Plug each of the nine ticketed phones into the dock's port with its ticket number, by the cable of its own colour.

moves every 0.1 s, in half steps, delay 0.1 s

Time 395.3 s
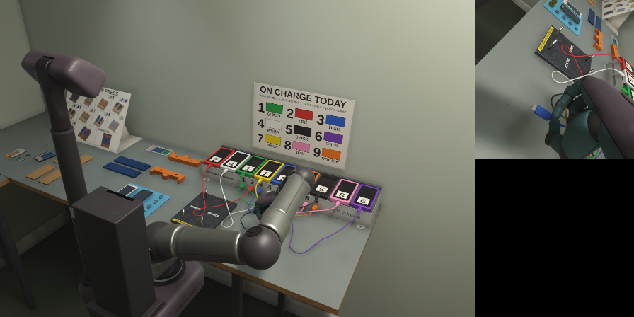C530 R527726525502600501423501564000t518540606i520554608m507545562r490543556l478542551e511670429

R523498518501576496500t502516489i502484489
R514498535501576496500t503519487i503482487
R510498547501574496500t504521485i505481485
R505500552501574496500t504522483i505479483
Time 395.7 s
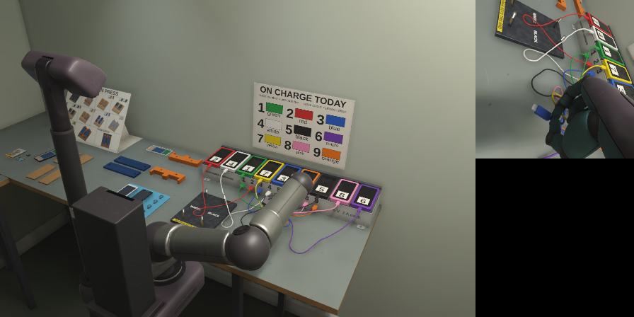C530 R531726527504600499454502589000t517540607i519554609m507545562r490543556l478542551e506665427

R504500554501574496500
R503500553501574496500
R503498553501576496500
R503500553499576496500
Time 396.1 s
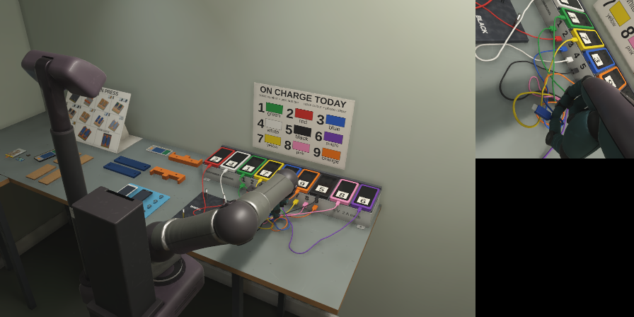C530 R533726537504600497502503600000t517540606i519554609m507545562r490543556l478542551e496645437

R502500555499576496500
R502500555499574496500
R503496553499574496500e411418653
R503494551499574496500e426444637
